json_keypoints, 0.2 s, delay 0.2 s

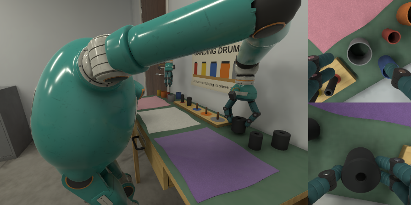R 509 -253 916, 0 0 -100, -27 96 0, 42, tips 0 -30 145, 12 28 146, -12 30 146. L 474 309 992, 1 -1 -100, 64 77 0, 69, tips 0 44 145, 12 -43 146, -12 -42 147. Base. Camera 28 -640 1160, 31 91 -28, 94 -33 -5
{"right": {"points": [509.2, -253.1, 1035.8, 516.9, -283.2, 915.9, 500.4, -223.8, 915.8], "thumb": [0.0, -29.6, 145.1], "index": [11.5, 28.5, 146.3], "middle": [-11.5, 29.8, 146.4]}, "left": {"points": [472.8, 309.8, 1111.7, 502.7, 343.4, 991.9, 446.0, 274.7, 991.5], "thumb": [0.0, 43.6, 145.4], "index": [11.5, -42.9, 146.2], "middle": [-11.5, -42.3, 146.5]}, "base": [0.0, 0.0, 0.000]}

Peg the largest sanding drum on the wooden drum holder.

{"right": {"points": [509.1, -245.7, 1087.2, 514.8, -268.7, 967.3, 502.2, -223.5, 967.2], "thumb": [0.0, -11.9, 140.3], "index": [11.5, 14.9, 143.3], "middle": [-11.5, 14.1, 142.6]}, "left": {"points": [472.6, 309.9, 1111.8, 502.8, 343.6, 991.9, 445.7, 274.5, 991.6], "thumb": [0.0, 43.7, 145.4], "index": [11.5, -43.4, 146.0], "middle": [-11.5, -43.5, 145.9]}, "base": [-0.1, 0.0, 0.000]}
